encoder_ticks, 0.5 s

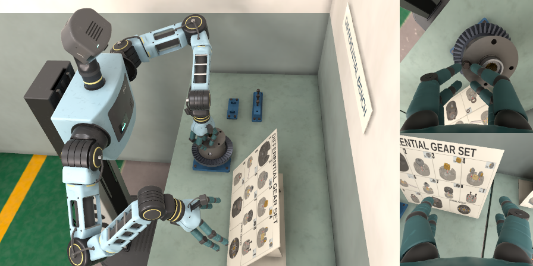R joints 1 44 25 133 -121 90 -86, 469 -340 260, 69 19 -70, 27 -96 0, 112, tips 18 -66 131, 19 65 131, -19 65 132, -19 -66 131. L joints 101 28 -106 116 -85 76 134, 375 47 143, 0 0 -100, 66 75 0, 14, tips 18 15 132, 19 -16 131, -19 -16 131, -19 15 131. Torso joints 726. Base. Camera 576 -836 1223, -16 64 -75, 99 14 -8
2059,2551,2335,3558,674,3076,1066,112,18,-66,131,19,65,131,-19,65,132,-19,-66,131,3202,2366,837,3363,1075,2908,3576,14,18,15,132,19,-16,131,-19,-16,131,-19,15,131,726,0,0,2048

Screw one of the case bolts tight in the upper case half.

2057,2550,2335,3558,673,3074,1065,111,18,-66,131,19,65,131,-19,65,132,-19,-66,131,3196,2364,826,3359,1066,2900,3623,0,18,5,128,19,-2,127,-19,-4,127,-19,3,127,727,0,0,2048
